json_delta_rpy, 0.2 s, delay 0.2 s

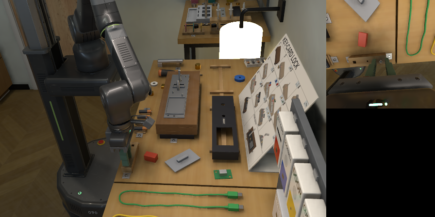R 332 -557 46, 0 0 -100, 0 -100 0, 25. Camera 584 -1263 721, -14 81 -56, 99 12 -8

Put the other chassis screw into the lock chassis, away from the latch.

{"arm": {"position": {"x": -0.4, "y": 0.2, "z": -0.2}, "grip": 0.07}}
